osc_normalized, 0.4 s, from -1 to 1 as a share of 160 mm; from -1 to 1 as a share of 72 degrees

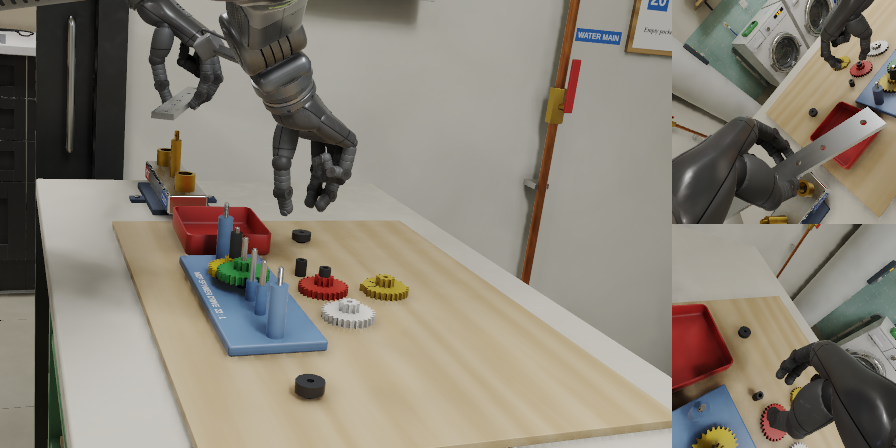R 521 66 105, -1 0 -100, 87 49 -1, 37, tips 15 21 124, 24 72 126, 6 73 125, -10 41 66, -21 39 59. L 425 323 182, 0 0 -100, -94 35 0, 23, tips 15 -27 124, 24 -65 125, 6 -65 125, -10 -43 56, -22 -42 51. Base. Camera 194 -827 355, 37 89 -28, 93 -36 10

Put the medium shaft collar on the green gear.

[0.026, 0.013, -0.104, 0.000, 0.000, 0.000, 0.24, 0.000, 0.000, 0.000, 0.000, 0.000, 0.000, 0.000, 0.000, 0.000, 0.000, 0.000, 0.000, 0.000, 0.000, 0.000, -0.001, -0.003, 0.001, 0.000, 0.000, 0.000, 0.84, 0.000, 0.000, 0.000, 0.000, 0.000, 0.000, 0.000, 0.000, 0.000, 0.000, 0.000, 0.000, 0.000, 0.000, 0.000, 0.000, 0.000, 0.000]
